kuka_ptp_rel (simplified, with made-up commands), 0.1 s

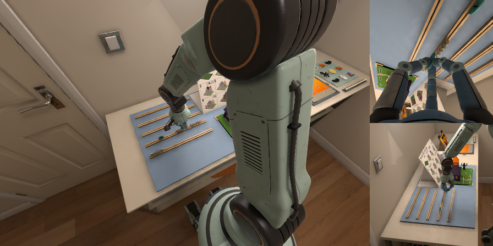R joints -7 17 121 -19 35 23, 393 7 128, 3 -17 -99, 100 -1 3, 1, tips 0 -9 147, 7 5 146, -6 5 146. Torso joints 271. Base. Camera 37 178 709, 51 -26 -82, -45 -89 0

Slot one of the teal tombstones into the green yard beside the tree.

PTP_REL {A1 2.95, A2 -1.55, A3 2.55, A4 -0.31, A5 -1.99, A6 -2.35}
GRIP(0.0)
